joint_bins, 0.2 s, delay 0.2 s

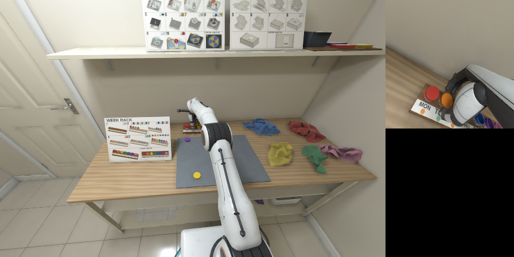R joints -6 56 52 -26 43 12, 912 70 67, 0 -1 -100, 99 -16 1, 52, tips 21 29 177, 34 101 178, 9 101 178, -14 60 82, -31 58 75. Torso joints 458. Base. Camera 29 149 736, 77 -7 -63, -9 -100 0

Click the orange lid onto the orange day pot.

127 116 147 127 121 134 110 128 128 128 128 128 128 128 128 128 128 128 131 128 128 128 128 128 128 128
